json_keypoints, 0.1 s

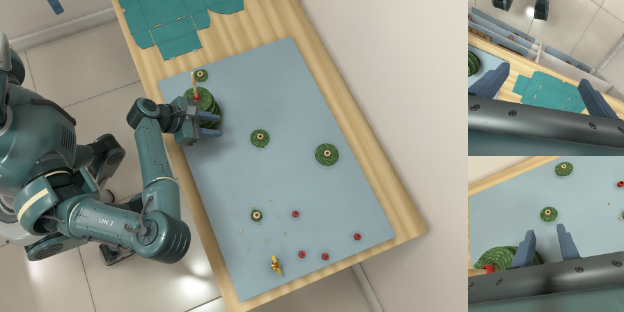R 460 -240 161, 70 -30 -64, -40 -92 -1, 34. L 287 209 345, 0 0 -100, 0 100 0, 110. Base. Camera 259 -613 1116, 19 27 -94, 82 -58 0
{"right": {"points": [375.7, -203.3, 237.7, 471.1, -214.9, 160.7, 449.2, -264.7, 160.3]}, "left": {"points": [287.1, 209.1, 465.0, 287.2, 274.0, 345.0, 287.2, 144.0, 345.1]}, "base": [0.0, 0.0, 0.000]}

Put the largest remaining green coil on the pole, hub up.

{"right": {"points": [412.2, -239.0, 219.2, 507.7, -250.8, 142.5, 485.8, -300.6, 142.1]}, "left": {"points": [287.4, 209.2, 464.9, 287.4, 274.1, 344.9, 287.5, 144.1, 345.0]}, "base": [-0.2, 0.1, 0.000]}
